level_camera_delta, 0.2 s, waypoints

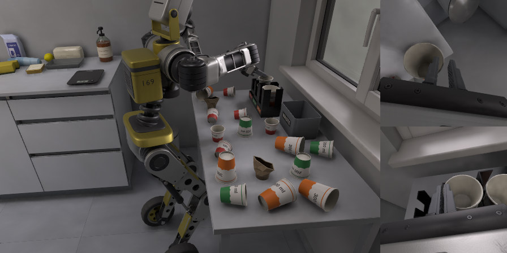R 362 527 1382, 85 50 14, 16 -1 -99, 4. L 12 620 1440, -9 77 63, -72 -49 49, 20. Base. Camera 1431, -2 51 86, 100 4 0

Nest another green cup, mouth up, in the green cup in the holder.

R499516499500500500496 L499507506 B500500500
